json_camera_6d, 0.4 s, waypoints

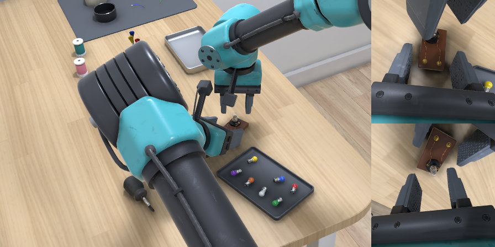R 108 -42 1242, 2 74 67, -100 -2 4, 41. L 82 17 1243, 59 -9 80, 77 38 -52, 59. Camera 873, -9 -74 -67
{"right": {"position": [0.108, -0.042, 1.242], "rotation": [-0.042, 0.672, -0.739, -0.999, -0.016, 0.042], "gripper": 0.041}, "left": {"position": [0.082, 0.017, 1.243], "rotation": [0.257, -0.923, -0.286, 0.766, 0.375, -0.521], "gripper": 0.059}}

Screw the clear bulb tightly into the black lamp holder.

{"right": {"position": [0.123, -0.067, 1.219], "rotation": [-0.037, 0.663, -0.747, -0.969, -0.208, -0.137], "gripper": 0.048}, "left": {"position": [0.071, 0.009, 1.221], "rotation": [0.256, -0.923, -0.287, 0.766, 0.375, -0.522], "gripper": 0.065}}
